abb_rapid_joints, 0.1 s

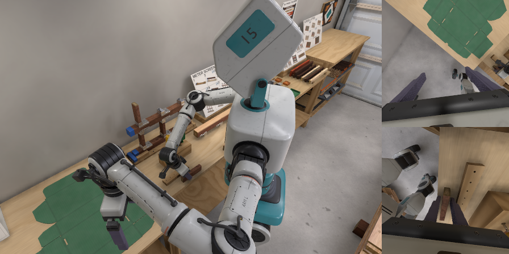R joints 76 -6 -113 74 -88 89 -158, 338 -17 26, -21 -37 -91, 87 -50 0, 31. L joints 4 110 13 105 114 -101 38, 346 455 383, 0 0 -100, 33 -94 0, 128. Torso joints 382. Base. Camera 63 718 1020, 25 -72 -64, -95 -32 -1
T_ROB_R: MoveAbsJ [76.4,-5.9,-113.3,74.0,-87.9,88.6,-157.8], vmax, fine, tool0;
T_ROB_R: g_MoveTo 31.0;
T_ROB_L: MoveAbsJ [3.9,109.7,13.4,104.8,113.7,-100.9,38.2], vmax, fine, tool0;
T_ROB_L: g_MoveTo 128.0;
Set_torso [382.4];
Set_base [0.0,0.0,0.0];

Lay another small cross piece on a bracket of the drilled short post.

T_ROB_R: g_MoveTo 0.0;
